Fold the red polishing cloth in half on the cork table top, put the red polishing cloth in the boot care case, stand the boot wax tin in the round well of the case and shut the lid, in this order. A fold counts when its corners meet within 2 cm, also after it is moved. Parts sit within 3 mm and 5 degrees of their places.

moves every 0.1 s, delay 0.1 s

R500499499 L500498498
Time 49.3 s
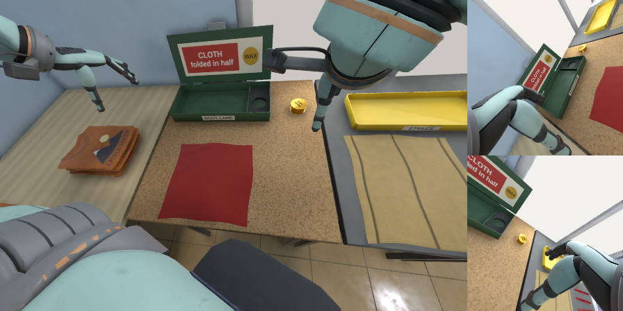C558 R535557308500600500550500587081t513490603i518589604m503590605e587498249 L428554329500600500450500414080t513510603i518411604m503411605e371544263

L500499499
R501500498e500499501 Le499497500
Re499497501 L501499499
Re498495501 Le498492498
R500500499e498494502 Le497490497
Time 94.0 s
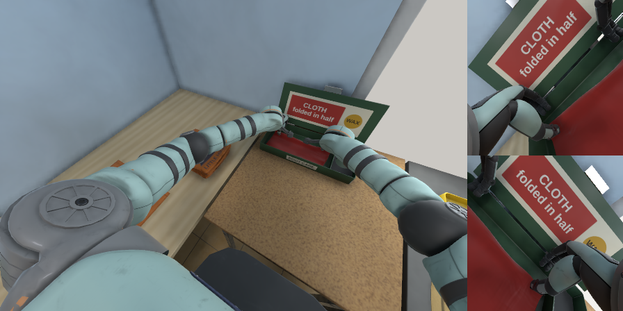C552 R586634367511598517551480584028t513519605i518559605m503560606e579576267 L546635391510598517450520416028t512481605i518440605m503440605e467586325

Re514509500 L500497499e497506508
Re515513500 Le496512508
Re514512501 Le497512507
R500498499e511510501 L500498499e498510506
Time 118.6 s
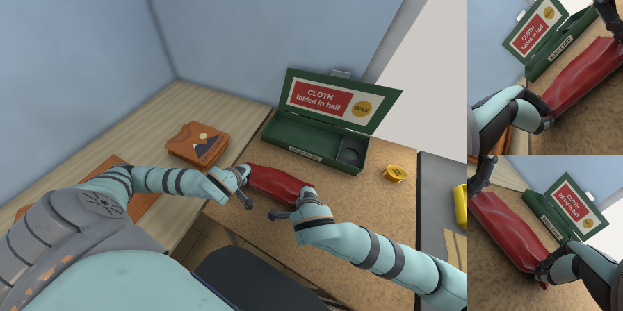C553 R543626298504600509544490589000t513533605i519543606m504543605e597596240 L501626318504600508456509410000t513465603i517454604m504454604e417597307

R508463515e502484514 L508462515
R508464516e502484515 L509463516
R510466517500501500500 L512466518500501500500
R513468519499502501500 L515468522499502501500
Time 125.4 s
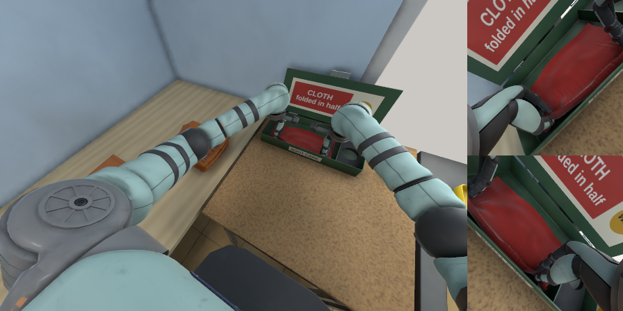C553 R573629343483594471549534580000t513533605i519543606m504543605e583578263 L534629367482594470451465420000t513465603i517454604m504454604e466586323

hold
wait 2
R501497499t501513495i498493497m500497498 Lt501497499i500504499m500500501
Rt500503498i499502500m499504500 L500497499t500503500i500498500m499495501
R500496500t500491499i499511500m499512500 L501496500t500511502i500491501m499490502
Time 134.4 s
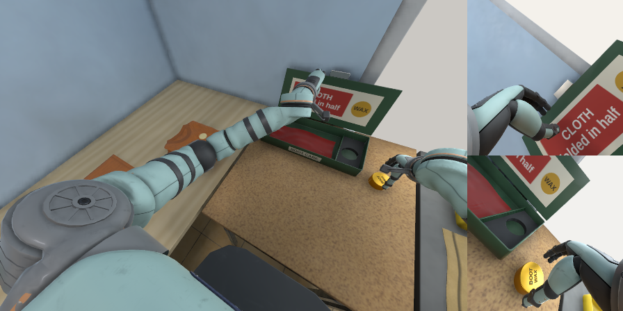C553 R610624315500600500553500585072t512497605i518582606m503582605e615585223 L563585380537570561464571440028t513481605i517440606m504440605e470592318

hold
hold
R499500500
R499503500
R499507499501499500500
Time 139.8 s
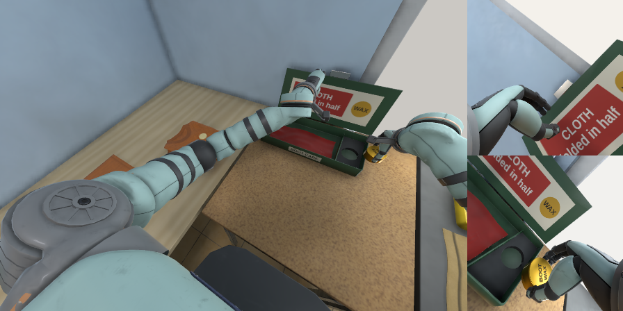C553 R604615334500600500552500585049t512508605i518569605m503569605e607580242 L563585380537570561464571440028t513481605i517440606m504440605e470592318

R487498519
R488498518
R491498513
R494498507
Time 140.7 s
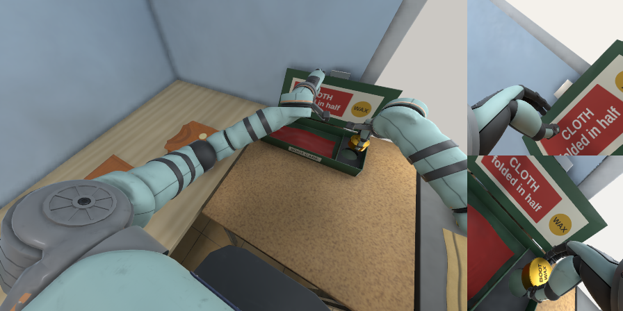C553 R598615344500600500552500585049t512508605i518569605m503569605e600578251 L563585380538570561464571440028t513481605i517440606m504440605e470592318

hold
L499498499501500500500
Rt502517498
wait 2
R499501499
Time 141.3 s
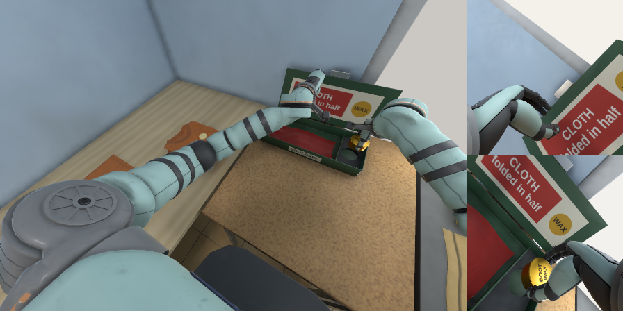C553 R598615344500600500552500585049t513508605i518569605m503569605e600578251 L563585380537570561464572441028t513481605i517440606m504440605e470592318

R499506499e499499501
R499512499
R499516498
R498517498
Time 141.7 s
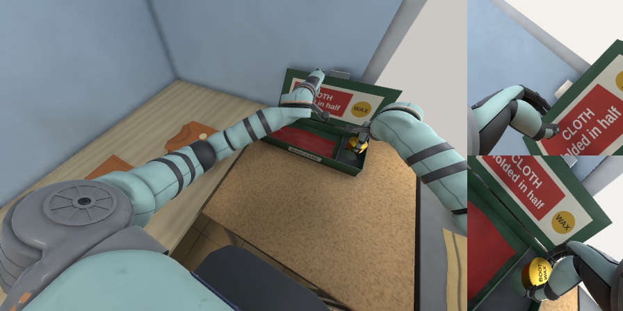C553 R598619344500600500552500585049t513508605i518569605m503569605e600580250 L563585380537570561464572441028t513481605i517440606m504440605e470592318

R499516499
R499513499
R499509499
R499506499t500516498
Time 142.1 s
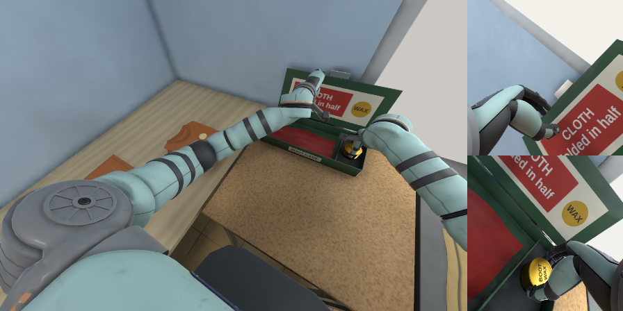C553 R598627344500600500552500585049t513508605i518569605m503569605e598582250 L563585380537570561464572441028t513481605i517440606m504440605e470592318

R500505499
R500503499
R499501498
hold
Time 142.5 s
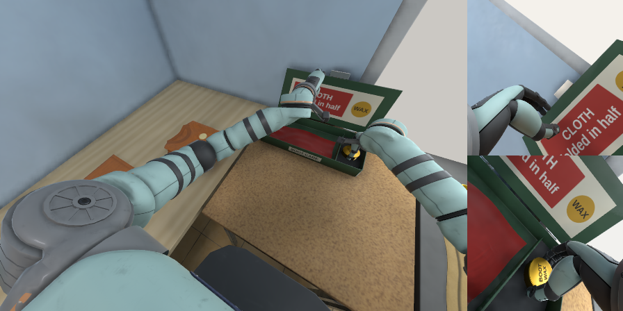C553 R598629344500600500552500585049t513508604i518569605m503569605e598583250 L563585380537570561464572441028t513481605i517440606m504440605e470592318

hold
hold
Rt500508500i500496500m500496500
Rt500499500i500499500m500499500
Ri500501500m500501500
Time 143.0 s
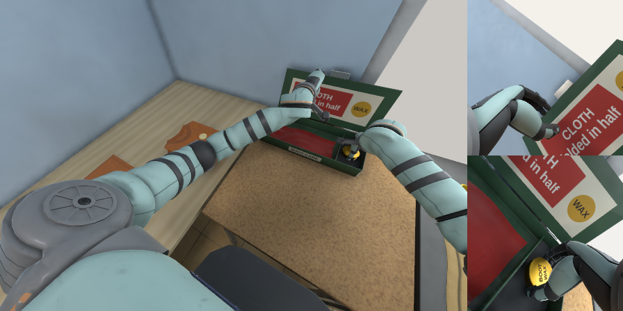C553 R598629344500600500552500585050t513507605i518570605m503569605e598583250 L563585380537570561464572441028t513481605i517440606m504440605e470592318

Rt500499500i500502500m500502500
Rt500498500i500502500m500503500
Rt500497500i500503500m500503500
Rt500495500i500505500m500507500
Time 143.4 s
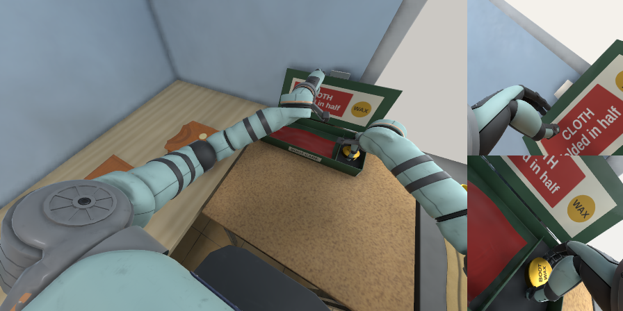C553 R598629344500600500552500585055t513504605i518572605m503572605e598583250 L563585380537570561464572441028t513481605i517440606m504440605e470592318

Rt500497500m500507500
Rm501507500
hold
R500496499
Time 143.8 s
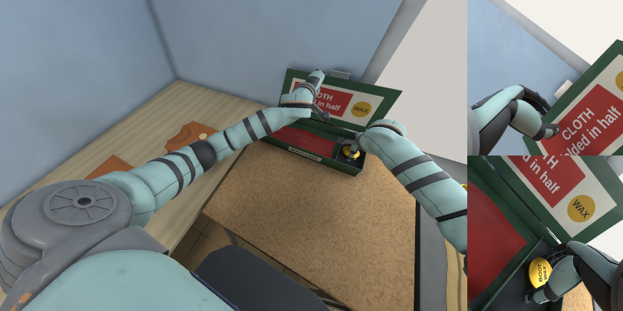C553 R598629344500600500552500585063t513502605i518576605m504579605e598583250 L563585380537570561464572441028t513481605i517440606m504440605e470592318

R499491499
R499482499m500498500
R499472498
R498467493m499497500 L500498500
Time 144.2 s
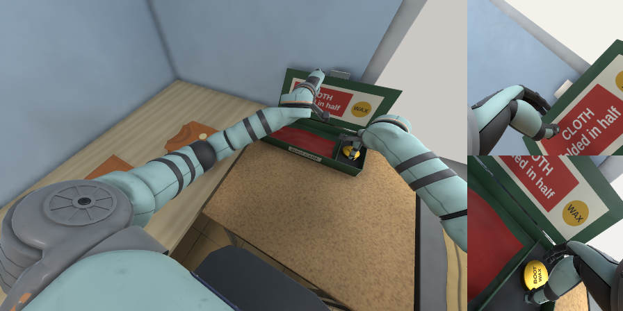C553 R597622344500600500552500585063t513501605i518576605m504578605e599581250 L563585380537570561464572441028t513481605i517440606m504440605e470592318

R496466484 L502498502
R493470472e518496485 L505496507
R491475461 L510494513
R490479456 L513494517
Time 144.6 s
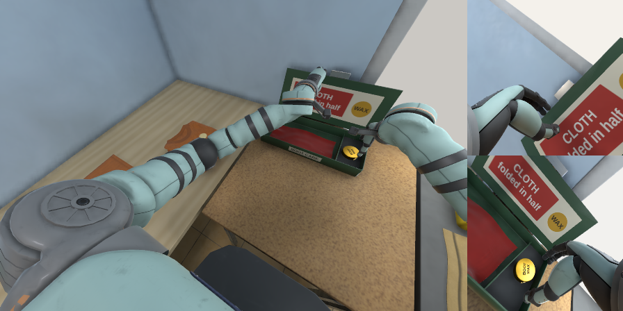C553 R595609333501600501552499585063t513501605i518576605m503577605e607580243 L566584384538570561464572441028t513481605i517440606m504440605e473589319

R489480454 L513494519
R488481454 L511496518
R488482455 L509498515
R491484463 L506499511
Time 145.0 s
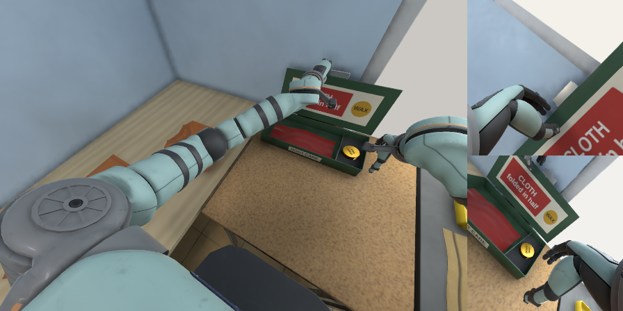C553 R590601313501600501552499585063t513501605i518576605m503577605e614580231 L572583392537570561464572441028t513481605i517440606m504440605e479582321

R493488475 L504499507
R495493485
L499498501
hold
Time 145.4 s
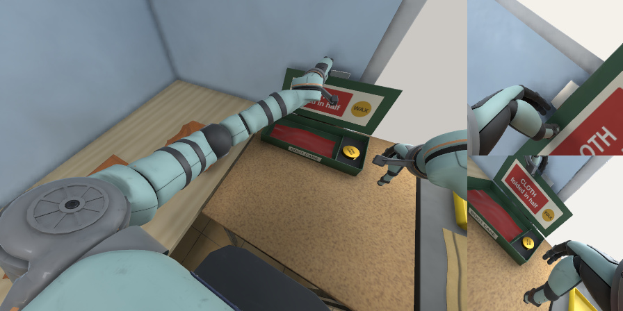C553 R588598306500600500552499585063t513501605i518576605m503577605e617578227 L573583394537570561464572441028t513481605i517440606m504440605e481580321

hold
hold
hold
L499500499
L499501499e500496502
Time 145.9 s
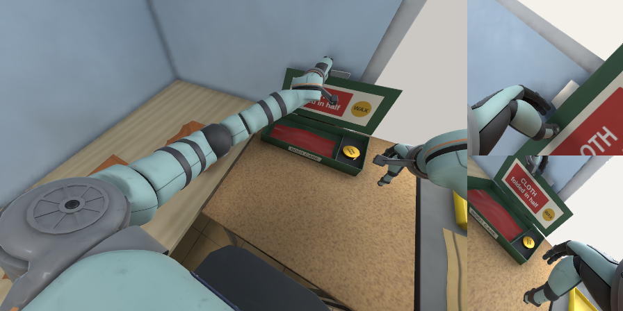C553 R588598306500600500552500585063t513501605i518576605m503577605e617578228 L573583394537570561464572441028t513481605i517440606m504440605e482580321

L499503498e499497502
L498504499500501500500e501500499
L498505499e502502498
L498505499
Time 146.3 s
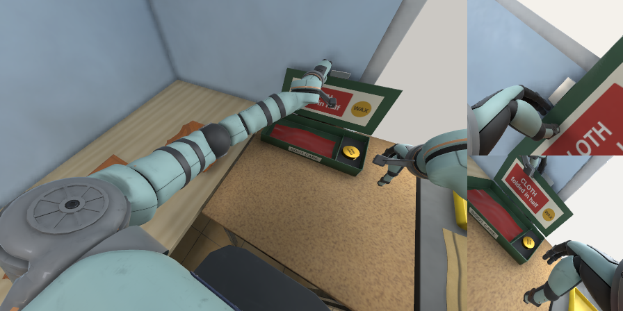C553 R589599306500600500552500585063t513501605i518576605m503577605e617578228 L573586394538570561463572441028t513481605i517440606m504440605e481581321

L499504499
L499502499
hold
hold
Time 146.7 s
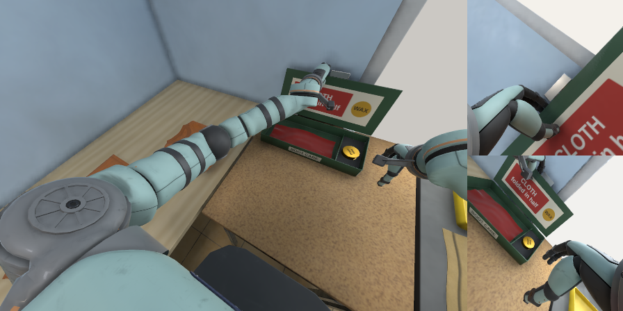C553 R589598306500600500552500585063t513501605i518576605m503577605e617578228 L573588394538570561463572441028t513481605i517440606m504440605e481581321

Li500501500
hold
L498498498t500497500m500503500
L497497496499500501500t500495499i500504499m500502499
L495496493498500501500t501491498i500506498m500502499
L491494487497499502500t501490497i500508498m500502499
L488493482495499503500
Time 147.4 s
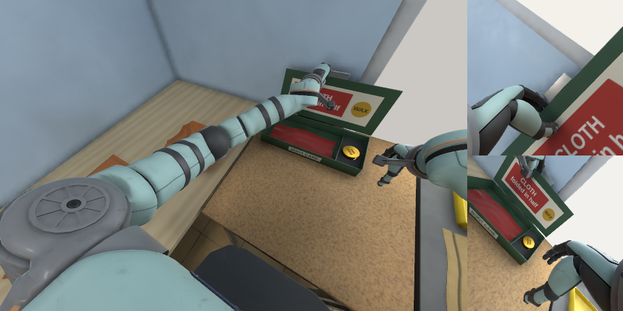C553 R588599306500600500552500585063t513501605i518576605m503577605e617578227 L571587392537571560462570439019t513475603i517443604m504443605e478583321

L486494477494500503500t500495499m500502500
L484497474493500504500t500497500i500503500m500502500e487510500
L483501471492500505500t499509503i500496502m500500501e488511498
L485504467493500505500m500499501e491514493
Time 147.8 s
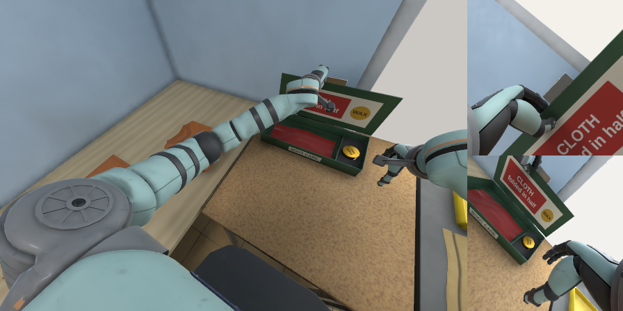C553 R588598306500600500552500585063t513501605i518576605m503577605e617578228 L565586381532579552459562433009t514469602i517448604m504445604e472588320

L490508463495500503500e495518488
L495512460e498521485
L498516460501499499500t500501500e497523482
L499518461505499497500
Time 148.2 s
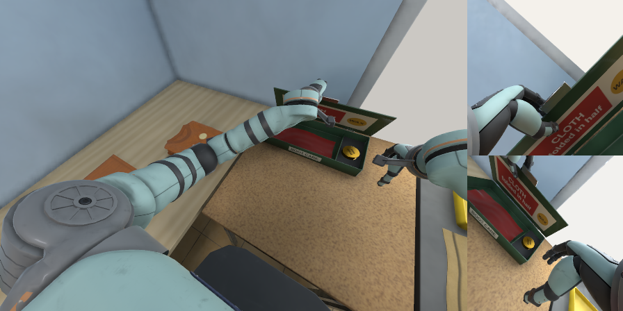C553 R589598306500600500552500585063t513501605i518576605m503577605e617578228 L561591365530583548457556429022t513478605i517444606m504444605e470598314

L496522463507500496500
L491526466508500495500
L489531472508500495500
L489535479508500495500e478516485
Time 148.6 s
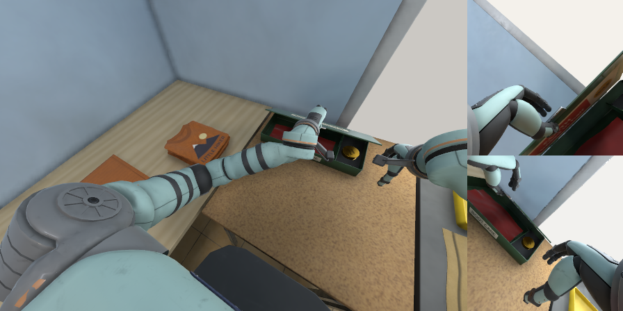C553 R589599306500600500552500585063t513501605i518576605m503577605e617578228 L559602350534575557462566436022t513478605i517444606m504444605e463609303

L492534486507500496500
L495531491506501497500
L496524495504501497500
L497515497502500498500
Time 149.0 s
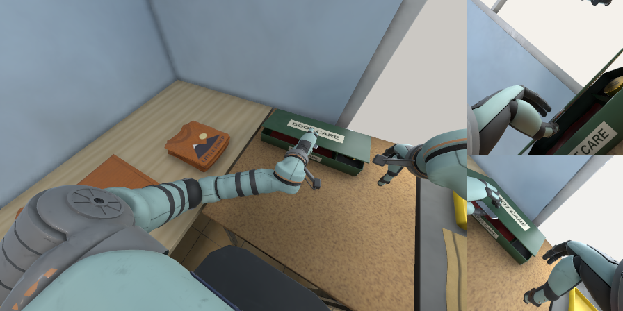C553 R589598306500600500552500585063t513501605i518576605m503577605e617578228 L557617344539566564465575443022t513478605i517444606m504444605e456613298

L499507499
L499504499
L499502499500500500500
L499502500
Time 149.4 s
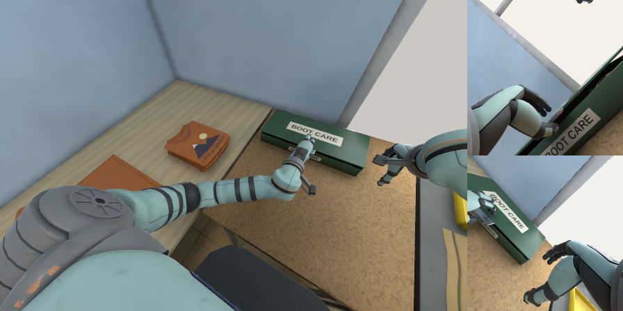C553 R589598306500600500552500585063t513501605i518576605m503577605e617578228 L556620344540565565466576444022t513478605i517444606m504444605e456614297

L499502500501500500500t500499499
L499501499
L499501499
L500502500500500499500t500499500
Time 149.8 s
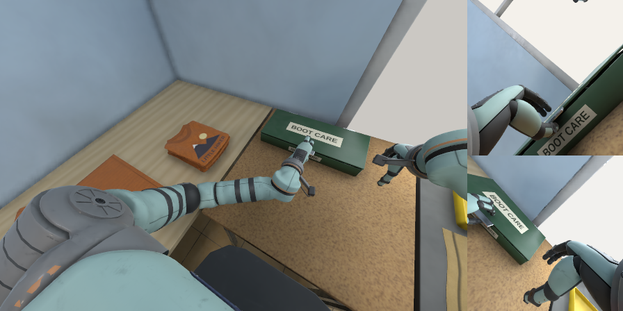C553 R589599306500600500552500585063t513501605i518576605m503577605e617578228 L556622344540565565466576445022t513478604i517444606m504444605e456614297

L500503500
L499503499
L499503499
L499502499
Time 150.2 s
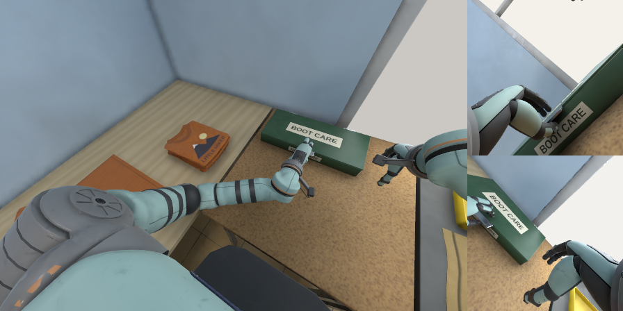C553 R589598306500600500552500585063t513501605i518576605m503577605e617578228 L556624344540564565467577445021t513477604i517444606m504444605e456615296

Lt500501501
hold
Lt500501500
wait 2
L498498497501500500500t500504500i500495500m500495500
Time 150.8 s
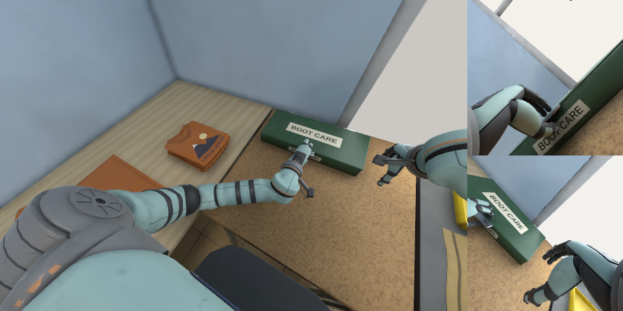C553 R589598306500600500552500585063t513501605i518576605m503577605e617578228 L556625344540564565467577445022t513478604i517444606m504444605e456615296

L495498493t500510500i500490500m500490500e497500501
L492495488499500501500t500511500i500489500m500489500
L489489486497500502500t500508500
L489478486494500504500
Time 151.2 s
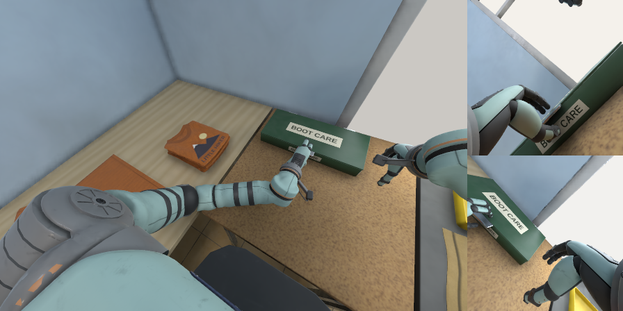C553 R589598306500600500552500585063t513501605i518576605m503577605e617578228 L554623340540565565466576444040t513487604i518434606m504434605e453616295

L491467487491500506500
L493462488489500507500e511499499
L494462489489500507500e518499500
L495470492491500505500e518499498
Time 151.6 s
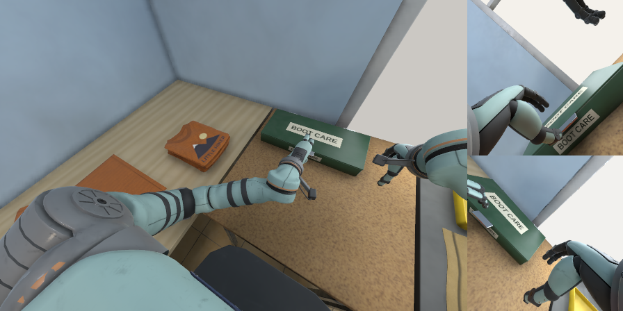C553 R589598306500600500552500585063t513501605i518576605m503577605e617578228 L550610335533577554459564434045t513489604i518432606m504432605e457616294

L497481495494500503500e514500498
L498490497498500502500
hold
R499498499
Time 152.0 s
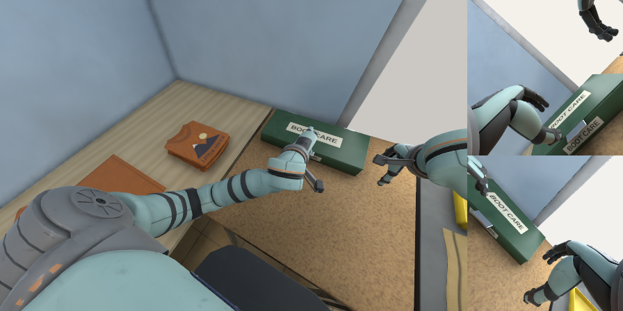C553 R589598306500600500552500585063t513501605i518576605m503577605e617578228 L549603333530582548456557430045t513489604i518432606m504432605e460616293

hold
hold
hold
hold
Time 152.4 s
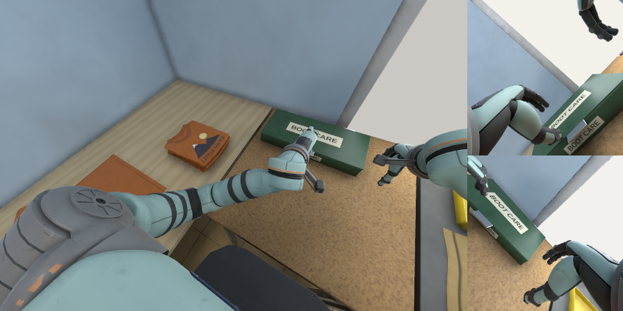C553 R589598306500600500552500585063t513501605i518576605m503577605e617578228 L549603333530582548456557430045t513489604i518432606m504432605e460616293

hold
hold
hold
hold
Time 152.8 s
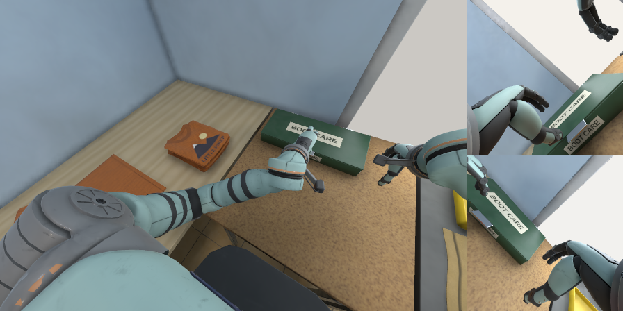C553 R589598306500600500552500585063t513501605i518576605m503577605e617578228 L549603333530582548456557430045t513489604i518432606m504432605e460616293

done
